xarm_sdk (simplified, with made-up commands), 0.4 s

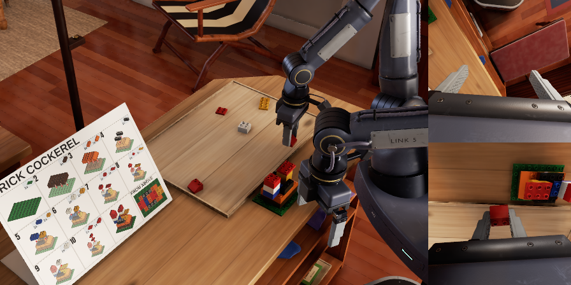R 275 -357 130, 0 0 -100, 80 60 0, 31. L 444 41 268, 0 0 -100, 0 100 0, 110. Base. Camera 929 653 1084, -30 -71 -64, -92 38 1
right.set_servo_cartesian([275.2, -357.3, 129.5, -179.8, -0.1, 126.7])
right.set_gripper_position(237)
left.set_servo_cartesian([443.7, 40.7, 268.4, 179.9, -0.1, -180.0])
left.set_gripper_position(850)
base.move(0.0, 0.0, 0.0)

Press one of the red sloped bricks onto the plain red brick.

right.set_servo_cartesian([297.7, -335.7, 139.7, -180.0, -0.2, 143.9])
right.set_gripper_position(1)
left.set_servo_cartesian([443.8, 40.5, 268.4, 180.0, -0.1, -180.0])
